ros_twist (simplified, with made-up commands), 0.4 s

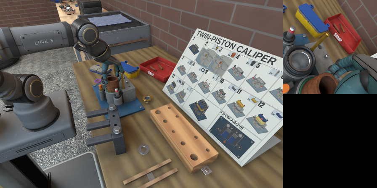R 372 -88 117, -17 -6 -98, 93 33 -18, 40, tips 13 14 105, 21 66 106, 5 67 105. Base. Camera 252 -620 457, 33 72 -62, 90 -44 -3

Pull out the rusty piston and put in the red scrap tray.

twist: {linear: {x: 0.000, y: 0.001, z: 0.019}, angular: {x: 0.00, y: 0.00, z: 0.00}}
gripper: {position: 0.025}
thumb: {thumb_x: 0.000, thumb_y: 0.000, thumb_z: 0.000}
index: {index_x: 0.000, index_y: 0.000, index_z: 0.000}
middle: {middle_x: 0.000, middle_y: 0.000, middle_z: 0.000}
cmd_vel: {linear: {x: 0.000, y: 0.000}, angular: {z: 0.000}}
